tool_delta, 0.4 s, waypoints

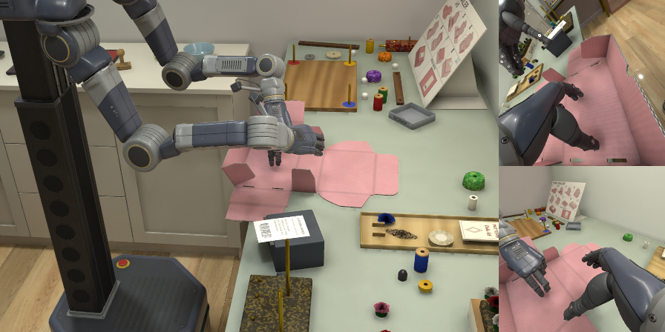R 72 847 1404, -13 80 59, 93 -10 34, 96, tips 15 -10 124, 21 104 125, 4 104 125, -13 104 122, -28 101 104. L 23 952 1562, 1 100 -1, -9 1 100, 90, tips 15 6 124, 24 -99 125, 6 -100 125, -10 -40 66, -22 -39 59. Base. Camera 978, -2 54 84, 100 4 0

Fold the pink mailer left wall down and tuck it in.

R507500502490526519500t501474483i500525484m500527483r500524485l497523481 L498501506499500525501t500500500i500500500m500500500r500500500l500500500 B500500500
